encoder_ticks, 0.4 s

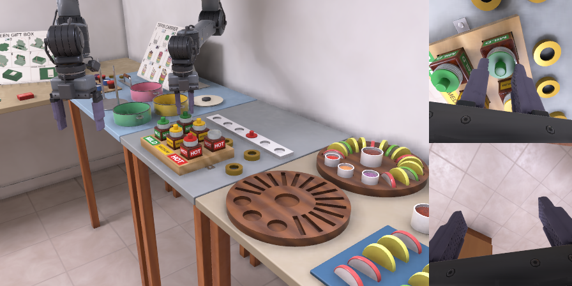R joints 19 2 0 83 13 -99 17, 546 -276 195, 5 0 -100, 49 87 2, 94. L joints -8 6 -35 102 3 -92 19, 313 58 107, 0 0 -100, 23 97 0, 32. Torso joints 773. Base. Camera 1561 -265 573, -86 29 -42, 33 94 -3
2260,2069,2045,2987,2196,927,2236,94,1951,2118,1650,3210,2084,1005,2265,32,773,0,0,2048

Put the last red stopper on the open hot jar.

2260,2069,2045,2987,2196,927,2236,94,1934,2108,1744,3266,2066,958,2189,32,773,0,0,2048
